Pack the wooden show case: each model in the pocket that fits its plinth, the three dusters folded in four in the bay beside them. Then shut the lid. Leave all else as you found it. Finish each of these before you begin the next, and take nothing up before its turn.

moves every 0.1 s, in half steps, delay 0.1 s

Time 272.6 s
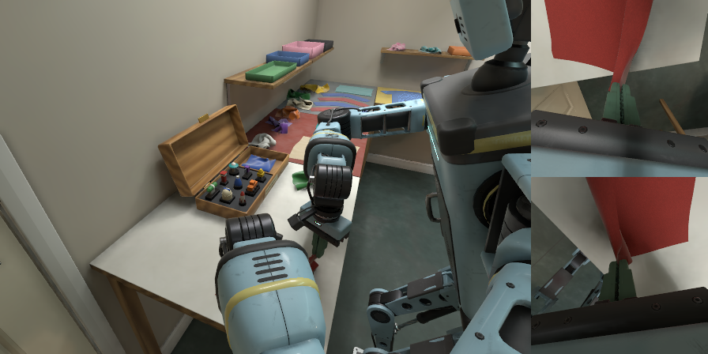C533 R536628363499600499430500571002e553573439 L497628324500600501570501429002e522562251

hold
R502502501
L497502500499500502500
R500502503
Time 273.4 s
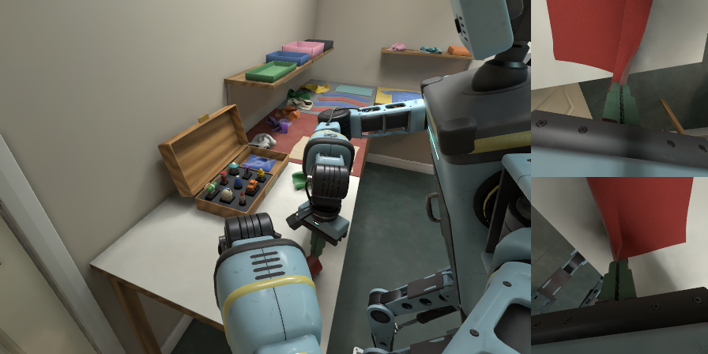C533 R534629365500600500429500571002e554574440 L495629326500600500571500430002e520563254

R473518532501496498500 L474516526499496502500
R471520531501496498500 L474518526499496502500
R472524529 L474522523
R473526528 L475524522500498500500
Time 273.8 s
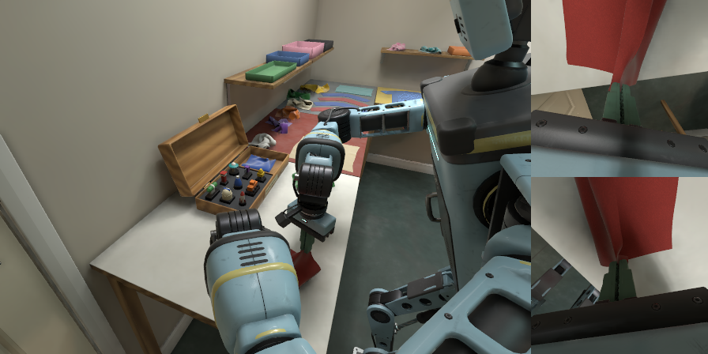C533 R528633371501600500428500569002e555575444 L490633331499600499572500431002e516566260

R476528527 L478526521e484506526
R477530526500498500500e504504512 L479528520
R477532526 L480530518
R477534523 L481532516
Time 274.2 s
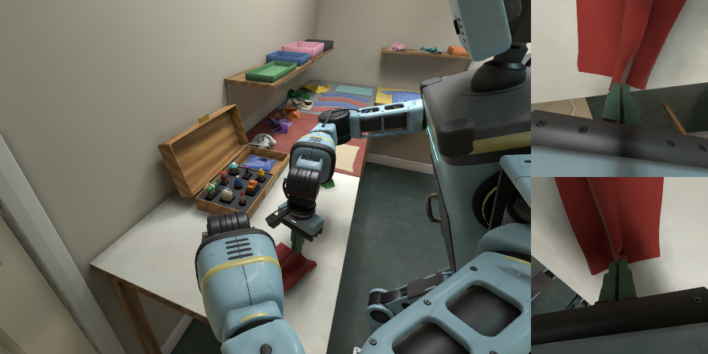C533 R523639376501600500427500568002e556576446 L485639336500600500573500431002e513568266

R482534519 L484532513
R487530515 L485528511
R489524512 L488522506
R493520510 L492516504
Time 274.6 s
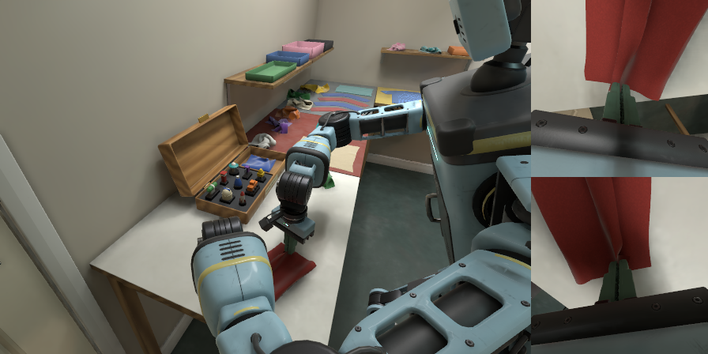C533 R520644379501600500427500568002e557579446 L482645338500600500573500431002e512571270

R495514507 L496510502
R499508504
hold
hold
R499502504500500500513 L496500502500500500513
